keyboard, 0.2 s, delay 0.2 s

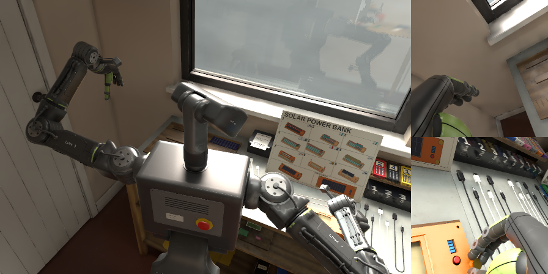R 552 955 667, 2 100 -1, 95 -2 31, 7, tips 14 35 125, 24 56 124, 7 59 125, -10 43 56, -22 42 51. L -354 611 1071, 0 100 0, -24 0 -97, 96, tips 15 12 123, 21 -106 124, 4 -106 125, -13 -107 122, -28 -104 102. Base. Camera 1006, 2 62 79, 100 -3 0

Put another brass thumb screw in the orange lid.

R> d1 w2 e22 x7
